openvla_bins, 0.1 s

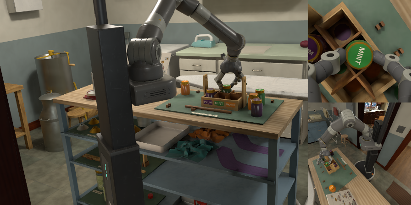R 404 -97 1904, -2 75 66, 95 -18 24, 40, tips 0 -33 176, 30 95 176, 0 30 178, -30 94 176. Base. Camera 645, -8 -95 -31

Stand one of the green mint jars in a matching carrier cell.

128 131 129 128 128 128 42 128 128 128 128 128 128 128 128 128 128 128 128 128 128 128
